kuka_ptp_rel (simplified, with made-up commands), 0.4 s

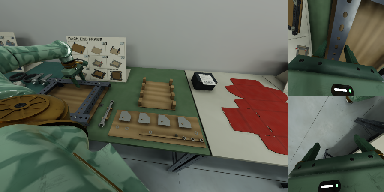R joints 41 121 -22 122 148 -99 47, 341 -457 207, 0 -1 -100, 0 100 -1, 110. L joints 82 109 -84 81 126 -91 124, 271 708 52, 0 1 -100, -81 -58 0, 55. Torso joints 220. Base. Head 42 46. Camera 179 54 449, 51 47 -72, 67 -74 0

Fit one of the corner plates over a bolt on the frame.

R: PTP_REL {A1 0.12, A2 0.00, A3 -0.15, A4 -0.02, A5 -0.01, A6 0.00, A7 -0.08}
L: PTP_REL {A1 -0.36, A2 0.60, A3 1.93, A4 0.55, A5 0.70, A6 -2.03, A7 1.04}
L: GRIP(65.7)
